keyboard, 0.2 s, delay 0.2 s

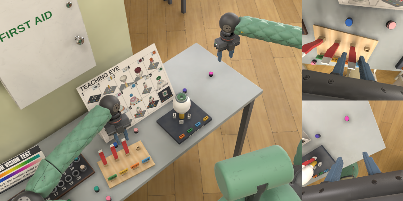R 266 1177 1187, 0 100 0, 93 0 38, 51. L -238 1305 819, 13 97 -23, 87 0 48, 31. Base. Camera 1418, -6 78 62, 100 8 0

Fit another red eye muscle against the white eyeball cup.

L> d1 r2 x20
